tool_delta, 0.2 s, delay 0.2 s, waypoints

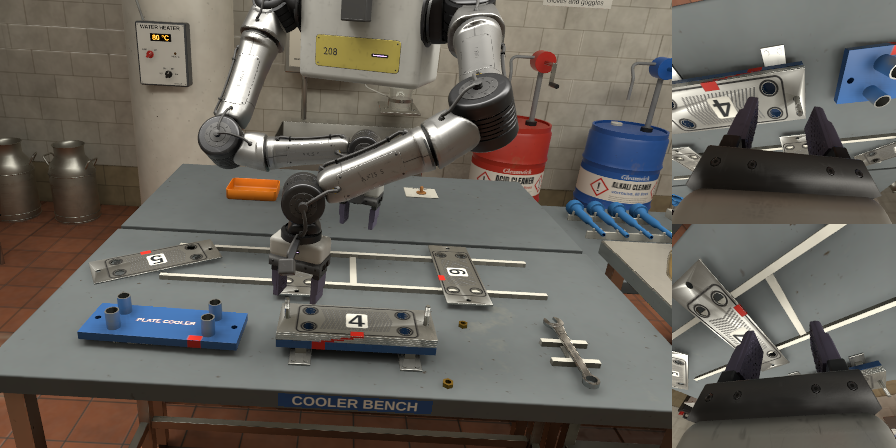R 77 477 1159, -2 100 2, 94 2 -34, 59. L -43 481 827, -3 100 -1, -94 -2 34, 59. Base. Camera 606, 2 39 92, 100 -5 0

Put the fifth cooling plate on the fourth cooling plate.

R501500500500500499500 L500500500500500499500 B524444370
